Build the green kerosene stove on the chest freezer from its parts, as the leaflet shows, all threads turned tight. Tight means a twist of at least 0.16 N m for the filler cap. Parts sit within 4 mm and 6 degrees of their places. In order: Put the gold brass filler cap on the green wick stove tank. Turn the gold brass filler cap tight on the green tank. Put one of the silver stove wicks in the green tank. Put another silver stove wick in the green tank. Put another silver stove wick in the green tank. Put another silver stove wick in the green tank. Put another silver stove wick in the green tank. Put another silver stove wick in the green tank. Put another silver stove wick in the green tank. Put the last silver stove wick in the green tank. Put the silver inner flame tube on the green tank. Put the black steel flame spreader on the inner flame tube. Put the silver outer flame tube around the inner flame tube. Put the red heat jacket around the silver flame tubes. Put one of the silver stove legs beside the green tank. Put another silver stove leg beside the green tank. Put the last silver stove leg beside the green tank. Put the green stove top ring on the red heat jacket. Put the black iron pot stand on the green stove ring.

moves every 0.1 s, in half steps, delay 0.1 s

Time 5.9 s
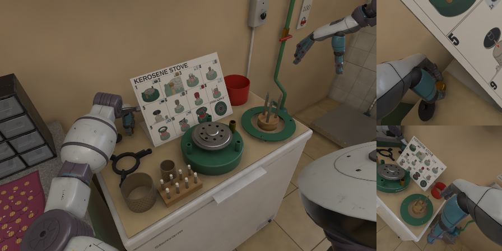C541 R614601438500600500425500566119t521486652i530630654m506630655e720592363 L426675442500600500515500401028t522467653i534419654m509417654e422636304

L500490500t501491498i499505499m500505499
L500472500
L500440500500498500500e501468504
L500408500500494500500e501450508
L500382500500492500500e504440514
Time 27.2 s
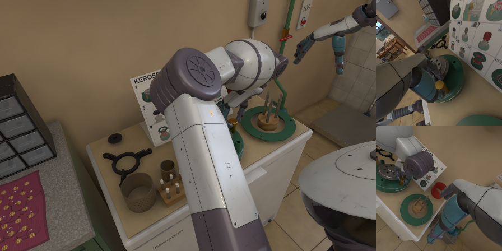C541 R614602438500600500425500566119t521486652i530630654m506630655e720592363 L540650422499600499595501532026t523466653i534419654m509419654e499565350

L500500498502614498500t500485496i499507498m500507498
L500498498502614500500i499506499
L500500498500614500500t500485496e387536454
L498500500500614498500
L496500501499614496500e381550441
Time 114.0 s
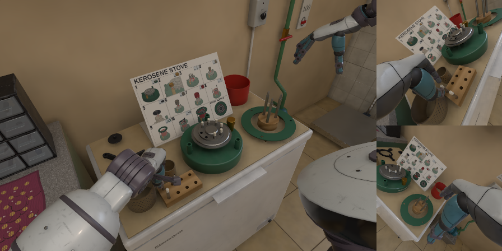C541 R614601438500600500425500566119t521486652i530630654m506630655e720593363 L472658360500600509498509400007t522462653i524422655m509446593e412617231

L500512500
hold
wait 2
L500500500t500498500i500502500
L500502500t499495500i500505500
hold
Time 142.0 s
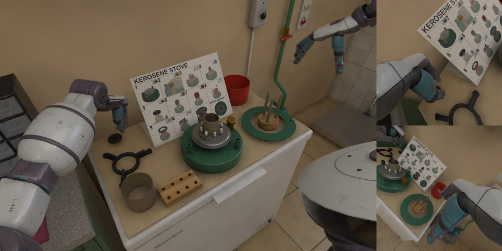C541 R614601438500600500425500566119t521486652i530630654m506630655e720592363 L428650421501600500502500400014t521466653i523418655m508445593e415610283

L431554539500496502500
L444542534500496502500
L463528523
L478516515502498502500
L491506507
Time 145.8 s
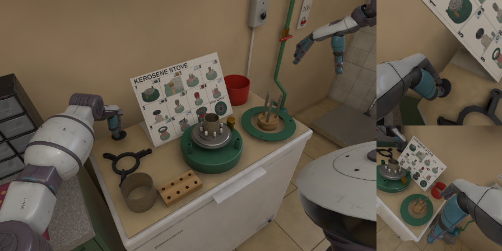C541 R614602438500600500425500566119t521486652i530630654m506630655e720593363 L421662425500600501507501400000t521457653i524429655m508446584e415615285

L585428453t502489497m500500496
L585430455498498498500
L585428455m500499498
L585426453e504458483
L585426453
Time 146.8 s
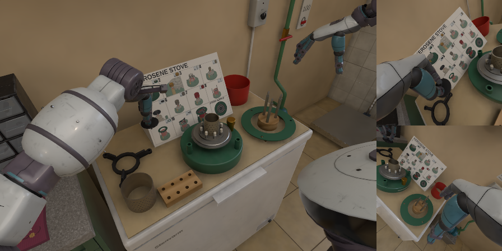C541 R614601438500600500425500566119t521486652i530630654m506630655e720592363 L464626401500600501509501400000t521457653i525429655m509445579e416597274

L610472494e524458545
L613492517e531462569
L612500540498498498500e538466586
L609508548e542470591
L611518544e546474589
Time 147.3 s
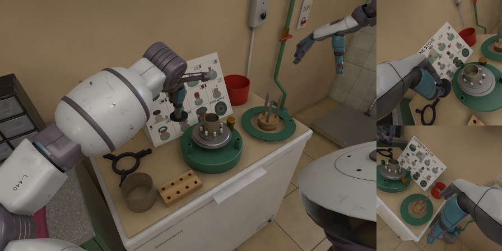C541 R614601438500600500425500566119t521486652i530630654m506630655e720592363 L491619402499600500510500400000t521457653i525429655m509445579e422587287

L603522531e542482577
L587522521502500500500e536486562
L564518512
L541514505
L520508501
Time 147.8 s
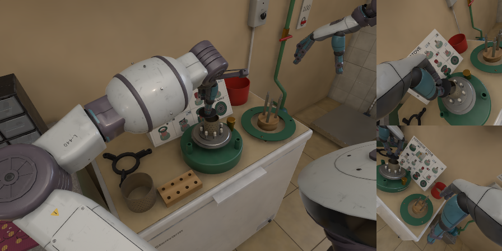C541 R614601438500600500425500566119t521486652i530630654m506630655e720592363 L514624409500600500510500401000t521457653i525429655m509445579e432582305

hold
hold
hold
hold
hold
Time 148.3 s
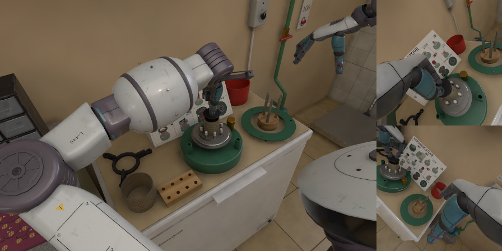C541 R614602438500600500425500566119t521486652i530630654m506630655e720592363 L517625410500600500510500401000t521457653i525429655m509445579e433582307

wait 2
L501508504t503489497
L501516506
L501520504
L498516502
L498514500
L500512500
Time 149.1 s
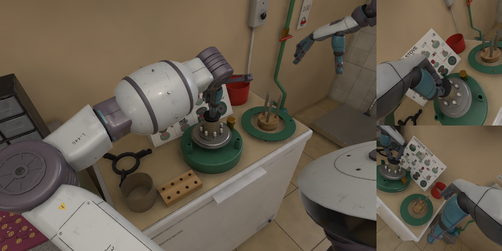C541 R614602438500600500425500566119t521486652i530630654m506630655e720592363 L517628411500600500510500401001t523458653i525429655m509445579e433584308

L502510500
L500506500
L500504500
hold
hold
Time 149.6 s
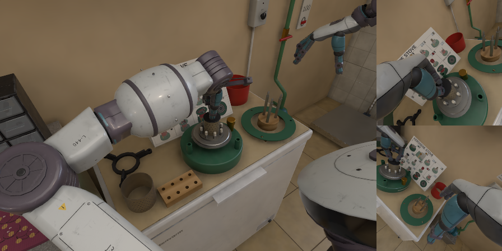C541 R614602438500600500425500566119t521486652i530630654m506630655e720592363 L517630411500600500510500401001t523458653i525429655m509445579e433585308

L500500500t501494498i501505498
Lt500499500i500501500
L500498500t500501500i500499500
hold
L500498500t500501500i500499500
Lt500501500
Lt500505500i499495500m500500501
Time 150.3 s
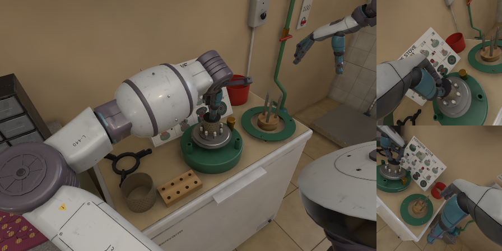C541 R614602438500600500425500566119t521486652i530630654m506630655e720592363 L517630410500600500510500401003t523460653i524427655m509445579e433585308

Lt500507500i499492500m500500502
Lt499505500m500501509
Lt499501500m500501506
Lm500500504
L500492500m500500503
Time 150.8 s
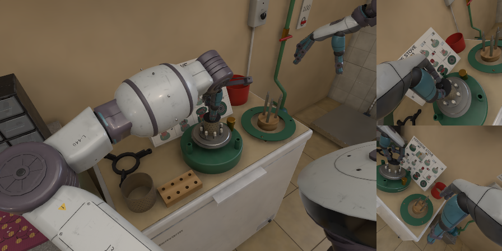C541 R614602438500600500425500566119t521486652i530630654m506630655e720592363 L517630410500600500510500401013t522466653i523419655m509446586e433585308

L500476500
L482462486m499500503e495482476
L452458460m499500503e474486441
L423460438e454500409
L409470425m500500503e446520400
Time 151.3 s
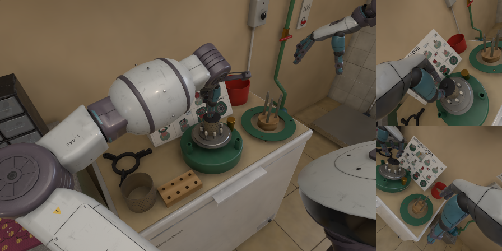C541 R614602438500600500425500566119t521486652i530630654m506630655e720592363 L513624408500600500510500401012t522465653i523418655m508446590e431582303

L407486423500502500500e443554407
L407508425
L410530429
L412540431498502500500
L416550430e468552393
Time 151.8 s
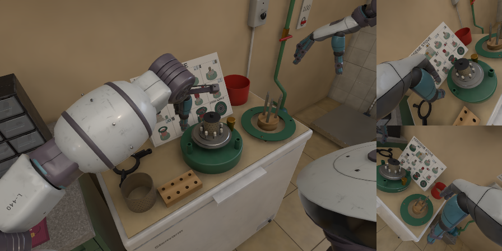C541 R614602438500600500425500566119t521486652i530630654m506630655e720593363 L491622389500600501510501400012t522465653i523418655m508446592e418593278

L416558432498502500500e473552389
L419562434e482550391
L421566436e488552393
L421564436498502500500e494550390
L421564436
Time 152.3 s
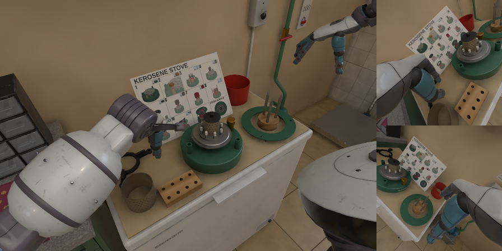C541 R614602438500600500425500566119t521486652i530630654m506630655e720593363 L470637372500600501508501400012t522465653i523418655m508446592e412607250

L428558441
L441550449
L457536463
L471524478
L485512490500502500500
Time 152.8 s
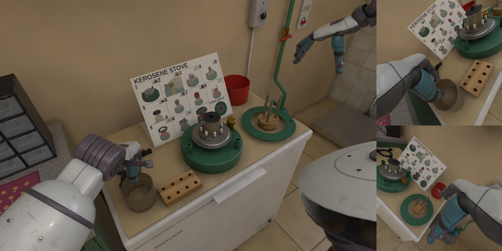C541 R614601438500600500425500566119t521486652i530630654m506630655e720593363 L454650358500600500507500400012t522465653i523418655m508446592e413617227

L494506497
L498502498
hold
hold
hold
Lt500502500i500498500m500500501
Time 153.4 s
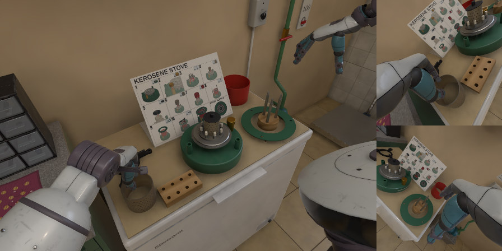C541 R614601438500600500425500566119t521486652i530630654m506630655e720592363 L452652356500600500506500400012t522465653i523418655m508446592e413618224

Lt499512502i500486502m499498514
Lt499529502i502474502m498487538
Lt500540500i505463500m498453556
Lt501532498i507470498m501427544
Lt501522496i508480496m502449521
Lm503471501
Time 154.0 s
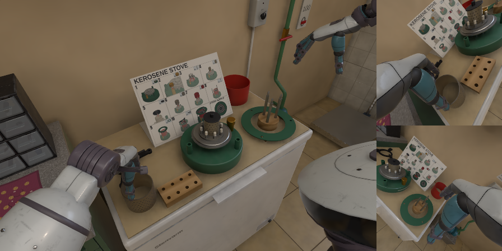C541 R614602438500600500425500566119t521486652i530630654m506630655e720592363 L452652356500600500506500400093t521504654i528379656m506402652e413618224

Lm501489499
hold
hold
hold
Lm500499500
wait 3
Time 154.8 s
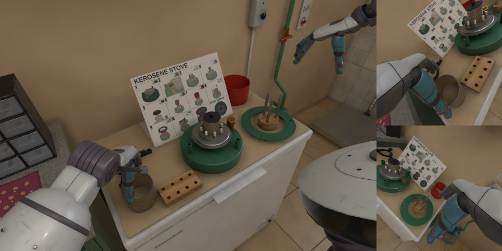C541 R614602438500600500425500566119t521486652i530630654m506630655e720592363 L452652356500600500506500400119t522514652i533371654m509370654e413618224

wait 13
L506510497t500498501i500501501m500502500
L509520495
L507532495
L502536500
L500534500
L500522500
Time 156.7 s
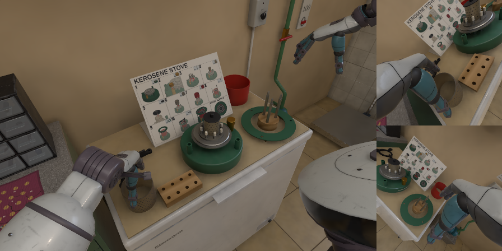C541 R614601438500600500425500566119t521486652i530630654m506630655e720592363 L453657356500600500506500400119t521512652i533374655m509371654e413620223

L500510500
hold
hold
hold
Lt500495501i501501500m500504500
L500502500t500494501i501503500m500505500
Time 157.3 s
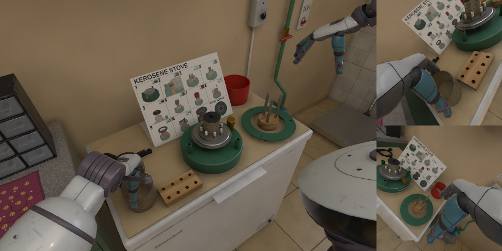C541 R614602438500600500425500566119t521486652i530630654m506630655e720592363 L453660356500600500506500400118t521512652i533374655m509372654e413620223

Li500502499m500505500
L500504500t500497500i500494498m500505500
L500504500t500502500m500505500
L500504500m500505500
Lm500505500
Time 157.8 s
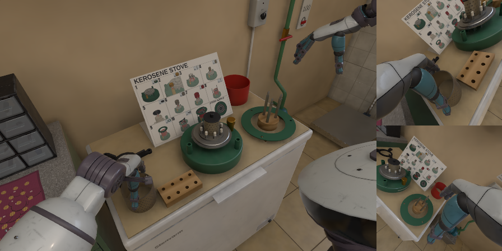C541 R614601438500600500425500566119t521486652i530630654m506630655e720592363 L453661356500600500506500400111t522508653i534373654m509380654e413621223

L500502500t500498501i500503501m500502501
L500502500t500488503i500508502m500505500
Lt500479504i499512503m500509500
Lt500477503i499511502m500511499
Lm500512499
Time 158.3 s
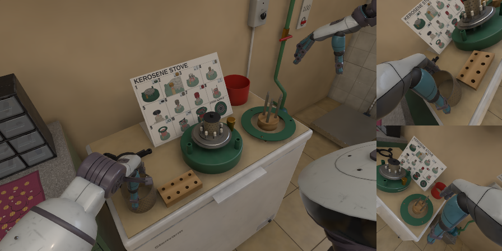C541 R614601438500600500425500566119t521486652i530630654m506630655e720592363 L453661356500600500506500400103t522505654i533380656m509382655e414621223

Lm500513499
Li500507501
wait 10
Lt498482502
hold
hold
hold
hold
Lt500484502m501512500
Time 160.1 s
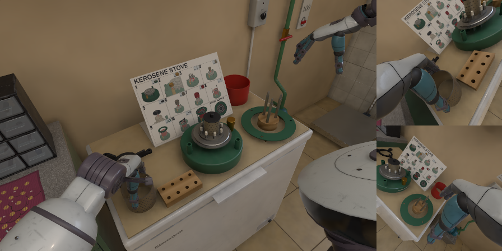C541 R614602438500600500425500566119t521486652i530630654m506630655e720592363 L453661356500600500506500400101t521503654i534381656m509382654e414621223

Lt500493501i500503500m500505500
Lt500500501i500499500m499500500
Lt500501500m500499500
Li500499500m500499500
Li500499500m500499500
Lt500501500i500498500m500498500
Lt500502499i500497499m500496500
Lt500502499i500498500m500497500
Lt500501500i500499500
Li500501501
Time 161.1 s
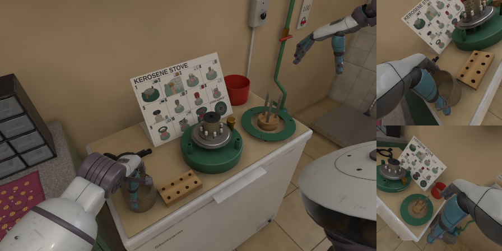C541 R614602438500600500425500566119t521486652i530630654m506630655e720592363 L453661356500600500506500400110t521508653i534376655m508377654e414621223

Lt500502500i499500500m500498500
Li500498499m500495500
hold
Lt501502499i500497499m501497500
hold
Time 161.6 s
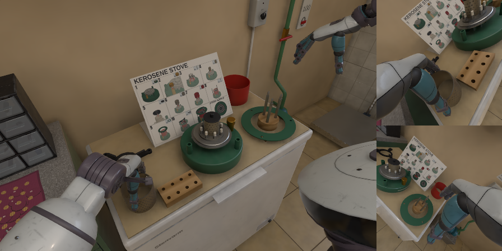C541 R614601438500600500425500566119t521486652i530630654m506630655e720592363 L453661356500600500506500400114t521509653i534376655m508374654e413621223

Li500498500
hold
Lt500501500
hold
hold
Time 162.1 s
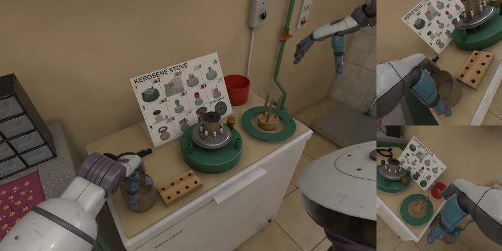C541 R614602438500600500425500566119t521486652i530630654m506630655e720592363 L453661356500600500506500400118t522512652i534374655m509372654e414621223

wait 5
L500490500
L500478500
L500464500
Re500502500 L502458500e499484506
L502458498
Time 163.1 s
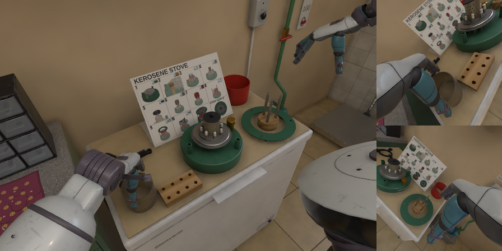C541 R614602438500600500425500566119t521486652i530630654m506630655e720592363 L453657356500600500506500400118t521512652i534374655m509372654e413620223

L502464498
L500484498
L500502500
L500510500
hold
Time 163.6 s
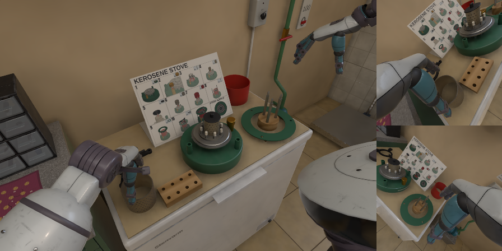C541 R614601438500600500425500566119t521486652i530630654m506630655e720592363 L453651355500600500506500400118t521512652i534374655m509372654e413618224

hold
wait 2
L498510500
L498520500
L498532500
L500536500
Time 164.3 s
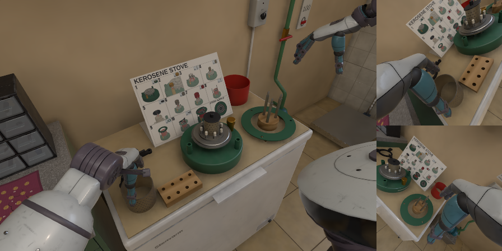C541 R614602438500600500425500566119t521486652i530630654m506630655e720593363 L453654355500600500506500400118t521512652i534374655m509372654e413619224

L500532500
L500522500
hold
L500504500
hold
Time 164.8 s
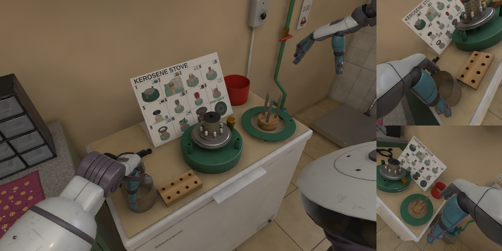C541 R614602438500600500425500566119t521486652i530630654m506630655e720593363 L453660355500600500506500400118t521512652i534374655m509372654e414620223

hold
Lt500493501i500501500m500504500
L500502500t500492501i500503500m500505500
Lt500493500i500502499m500505500
L500504500t500495500i500494498m500505500
Lt500501500m500505500
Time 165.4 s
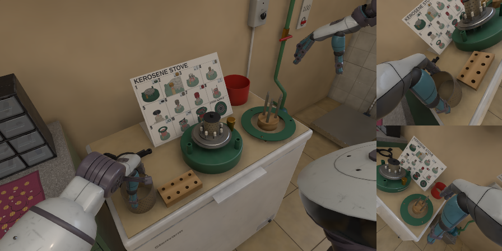C541 R614602438500600500425500566119t521486652i530630654m506630655e720592363 L453660355500600500506500400106t522505653i533379656m509377654e414620223

L500504500m500505500
L500504500t500501500m500505500
L500504500m500505500
Lt500494501i501497499m500502500
Lt500484502i500502500m500505500
Lt500475503i500506502m500510500
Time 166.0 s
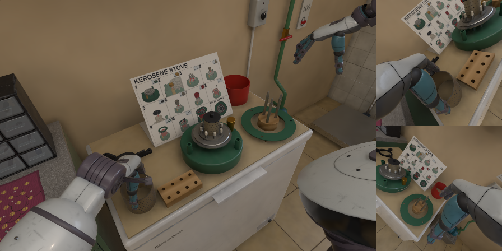C541 R614602438500600500425500566119t521486652i530630654m506630655e720592363 L453661355500600500506500400106t522506653i533377656m509383654e414621223

Lt500474502i500507502m500512500
Li500507501m500513499
Lm500514499
hold
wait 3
L500482500
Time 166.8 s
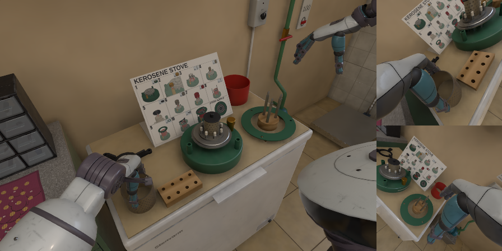C541 R614601438500600500425500566119t521486652i530630654m506630655e720593363 L453661355500600501506501400100t522502654i534379656m509383654e414621223

L500458500
Re500500500 L500422500e498476512
L500396500500498500500e498470518
L500380500e499462524
L500378500
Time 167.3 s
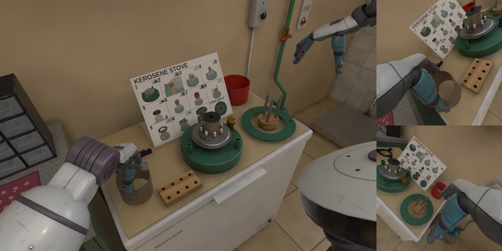C541 R614601438500600500425500566119t521486652i530630654m506630655e720592363 L453645355500600501507501400100t521503654i534379656m509384654e413617224

L500378500
L502380502
L507382505498498500500e500452544
L514382512e499452557
L532392526t502475501i498506501e498458577
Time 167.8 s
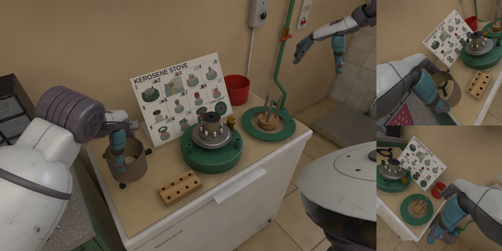C541 R614602438500600500425500566119t521486652i530630654m506630655e720592363 L453615356500600500508500400100t521503654i534380656m509384654e413608232

L550408542e502452593
L568438560
L582460570
L591482577500498500500
L593494577e521456600
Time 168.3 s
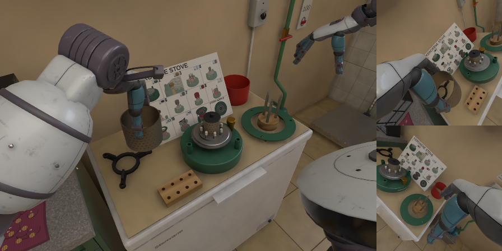C541 R614602438500600500425500566119t521486652i530630654m506630655e720592363 L468597369500600500508500400100t522503653i533380656m509384654e414596255

L593500577e527456597
L593500577e531460597
L593500577e535466600
L593500577e541466599
L591502577502498500500e545468595
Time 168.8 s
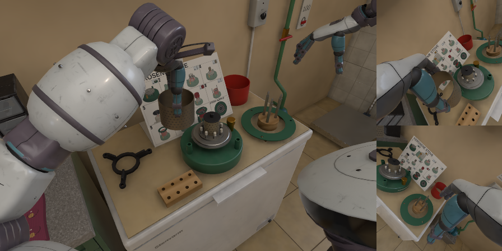C541 R614601438500600500425500566119t521486652i530630654m506630655e720592363 L489596386500600499509499400100t522503653i533380656m509384654e421585281

L591510575e549472592
L586528571e546484587
L579548566e538498578
L561576550e524518561
L541594535502498500500e510532543
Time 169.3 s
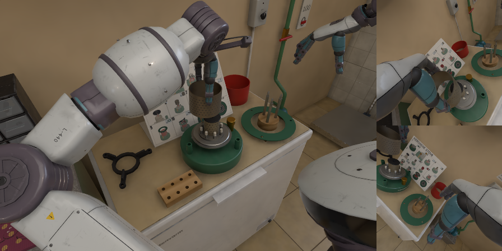C541 R614601438500600500425500566119t521486652i530630654m506630655e720592363 L513603406500600499510499401100t522503653i533380656m509384654e433579304

L518596518t500475501m501512500e497538523
L507580507e491534509
L500554500
L500532498
L500514498
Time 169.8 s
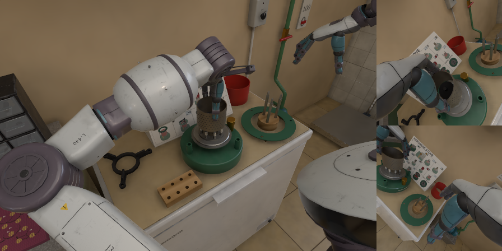C541 R614602438500600500425500566119t521486652i530630654m506630655e720592363 L517622410500600500511500401100t522503653i533380656m509384655e433587310

L502506500
hold
L500500500
hold
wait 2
L500516502
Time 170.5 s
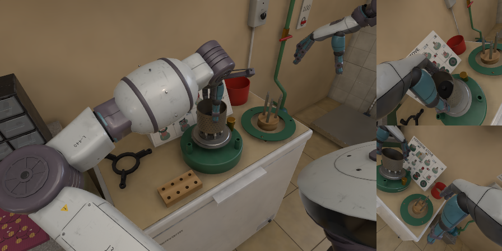C541 R614602438500600500425500566119t521486652i530630654m506630655e720592363 L517624410500600500511500401100t522503653i533380656m509384655e432588310

L501534504
L501544504
L500538502
L500528500
L500518500e498504498
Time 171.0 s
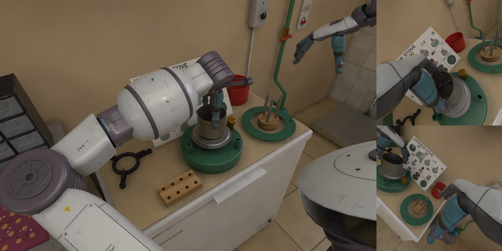C541 R614602438500600500425500566119t521486652i530630654m506630655e720592363 L517632411500600500511500401100t522503653i533380656m509384655e432592311

L500512500
L500508500
L500508500
L500508500
hold
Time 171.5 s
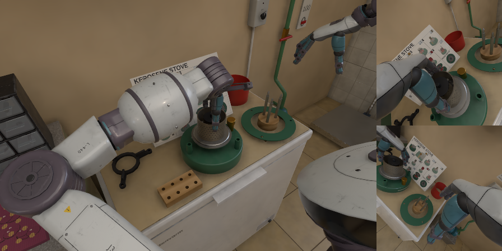C541 R614601438500600500425500566119t521486652i530630654m506630655e720593363 L517635411500600500511500401100t522503653i533380656m509384655e431593311

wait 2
Lt500487502i500502501m500506500
L500500500t500499500i500499500m500500501
Lt500501500m500499500
L500498500i500498500
Lt500501500m500500499
Lm500499500
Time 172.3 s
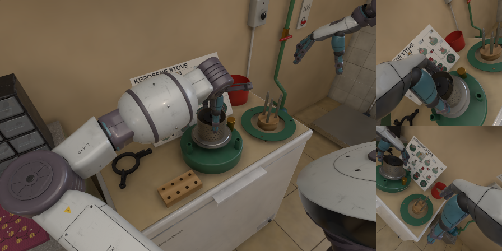C541 R614602438500600500425500566119t521486652i530630654m506630655e720593363 L517635410500600500511500401104t522506653i533379656m509382655e431593311

Lt500504500i500498499m500495500
Lt500505499i500494498m500491500
Lt500504499i500491497m500492500
Lt500502500i501488497
Li501492498
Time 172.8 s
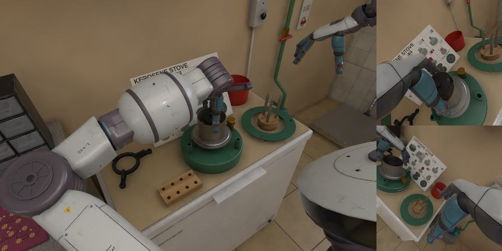C541 R614602438500600500425500566119t521486652i530630654m506630655e720593363 L517634410500600500511500401115t521511652i533376656m509373655e431593311

R502500500
R504500501
R506500503
R511500505502502500500
R513500504e505502493 Li500501500
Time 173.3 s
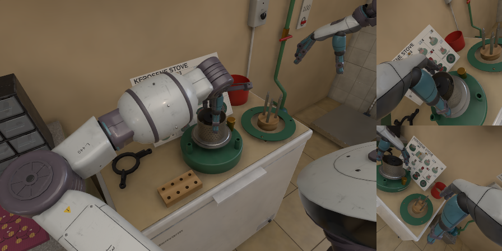C541 R615601438500600500425500566119t521486652i530630654m506630655e720593363 L517634410500600500511500401119t521512652i534370653m509373655e431593311

R515502504e505498491
R519502506502502498500 Li500502501
R521502507 L500500500i500502501
R523502509502504500500e507510493
R526502511502504500500e509510491
